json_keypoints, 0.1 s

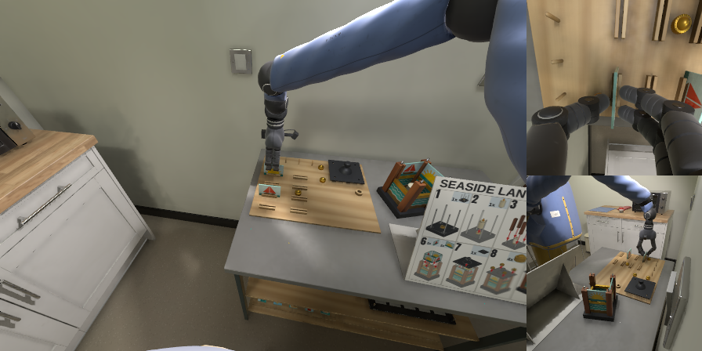R 773 193 71, 0 0 -100, -99 -15 0, 12, tips 0 -18 177, 15 16 178, -15 16 178. Base. Camera 136 25 611, 70 23 -68, 32 -95 0
{"arm": {"points": [772.9, 193.1, 191.1, 789.0, 195.9, 71.2, 757.8, 191.1, 71.0], "thumb": [0.0, -17.8, 176.6], "index": [15.2, 16.1, 177.9], "middle": [-15.2, 16.4, 178.3]}, "base": [0.0, 0.0, 0.000]}

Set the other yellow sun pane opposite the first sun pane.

{"arm": {"points": [773.1, 192.6, 191.0, 788.3, 195.2, 71.1, 758.9, 190.7, 70.9], "thumb": [0.0, -15.8, 176.6], "index": [15.2, 14.2, 177.9], "middle": [-15.2, 14.1, 178.3]}}
